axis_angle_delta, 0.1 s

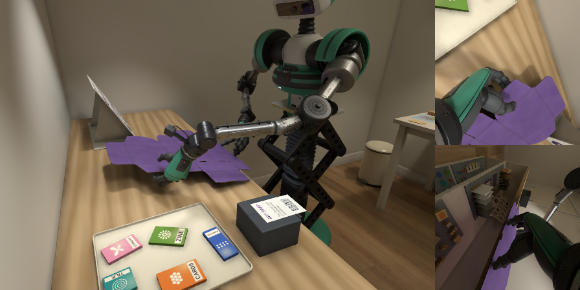R 345 -40 2, 88 5 -48, -5 100 1, 96, tips 15 -12 123, 21 98 126, 4 106 125, -13 107 122, -28 103 103. L 701 131 70, 30 -90 -32, -42 -43 80, 39, tips 15 -21 125, 24 -75 125, 6 -75 125, -10 -40 66, -22 -39 60. Base. Camera 857 893 475, -40 -83 -39, -90 43 1

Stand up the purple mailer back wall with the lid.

right position: 0.0 0.0 -0.1; rotation: -0.96 0.08 -0.29 0.4; thumb: 0.0 0.1 0.0; index: 0.0 -0.3 0.1; middle: -0.1 0.0 0.1; ring: 0.0 0.0 0.0; little: 0.0 0.1 -0.1
left position: 0.0 0.0 0.0; gripper: 3.1; thumb: 0.0 -0.5 0.0; index: 0.0 0.5 0.0; middle: 0.0 0.5 0.0; ring: 0.0 0.0 0.0; little: 0.0 0.0 0.0
base: 0.0 0.0 0.0
